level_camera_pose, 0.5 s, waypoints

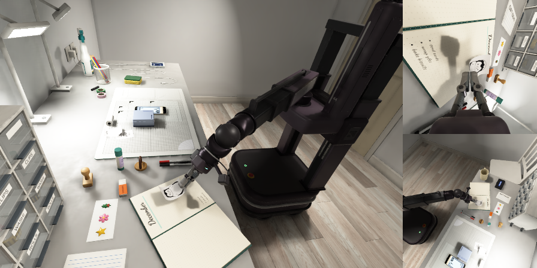R -1 482 423, -60 70 -39, -59 -71 -38, 1. Camera 527, 6 57 82, 99 -11 0
R500620356440570461441429462001

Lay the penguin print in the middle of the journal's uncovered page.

R500624352446576464437435457000
